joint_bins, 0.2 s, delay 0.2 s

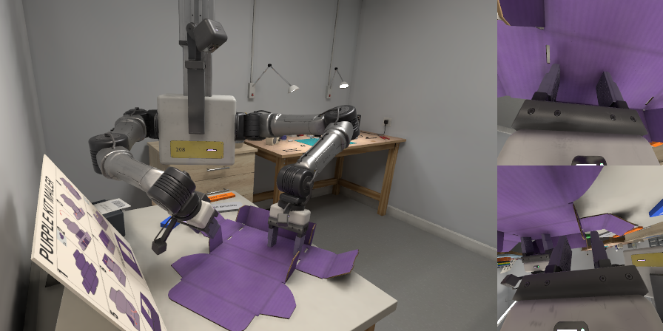R joints 86 1 -87 46 -55 95 -98, 581 59 79, -52 37 -77, -58 -81 0, 34. L joints 106 46 -123 99 96 -56 14, 569 265 18, 17 -12 -98, -58 -82 0, 62. Torso joints 396. Base. Camera 1232 89 437, -95 10 -29, 9 99 4

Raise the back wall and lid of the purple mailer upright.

127 128 129 128 129 128 127 92 128 128 128 128 128 128 128 168 128 128 128 128
